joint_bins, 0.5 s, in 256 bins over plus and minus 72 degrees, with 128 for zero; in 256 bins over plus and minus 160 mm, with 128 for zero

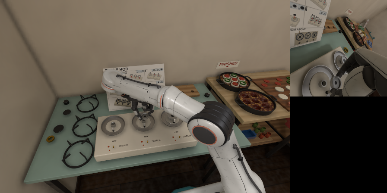R joints -40 30 70 -80 135 58, 536 260 152, -23 -7 -97, 27 -96 1, 20, tips 21 37 177, 21 94 178, 9 64 89, -14 61 79, -31 59 72. Torso joints 373. Base. Camera 24 366 762, 73 -15 -67, -20 -98 0

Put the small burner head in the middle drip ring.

128 129 128 129 128 128 10 128 128 128 128 128 128 128 128 128 128 128 128 128 128 128 128 128 128 128
